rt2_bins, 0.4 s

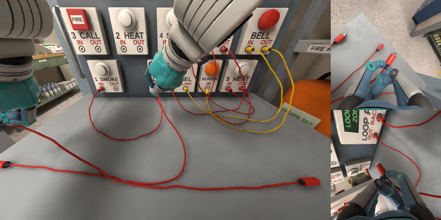R 472 26 135, 64 38 -67, -77 32 -55, 0, tips 0 24 80, 8 0 124, 0 -5 97, -8 0 124. L 334 311 112, 2 60 -80, -5 80 60, 0, tips 0 -23 79, 8 0 123, 0 6 96, -8 0 123. Base. Head 0 32. Camera 168 0 246, 85 0 -53, 0 -100 0

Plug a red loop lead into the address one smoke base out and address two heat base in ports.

0 128 127 128 128 128 128 255 128 128 128 128 128 128 128 128 128 128 128 128 128 128 128 128 128 128 255 128 128 128 128 128 128 128 128 128 128 128 128 127 128 129 128 128
